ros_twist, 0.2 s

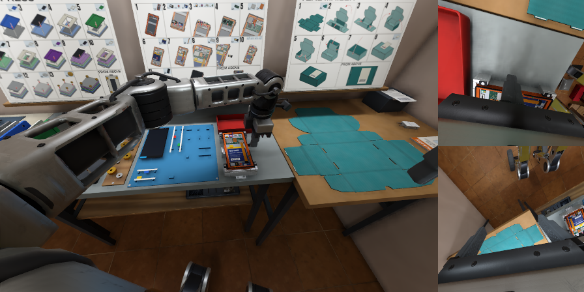R 295 -260 246, 0 0 -100, 0 100 0, 110. L 525 2 34, 0 0 -100, -94 -34 0, 0. Base. Head 15 45. Camera 119 21 408, 68 18 -71, 26 -97 0

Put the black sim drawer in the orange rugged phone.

right_twist: {linear: {x: 0.000, y: 0.000, z: 0.000}, angular: {x: 0.00, y: 0.00, z: 0.00}}
right_gripper: {position: 0.110}
left_twist: {linear: {x: -0.008, y: 0.027, z: 0.000}, angular: {x: 0.00, y: 0.00, z: 0.00}}
left_gripper: {position: 0.000}
cmd_vel: {linear: {x: 0.000, y: 0.000}, angular: {z: 0.00}}
head: {pan: 0.00, tilt: 0.00}
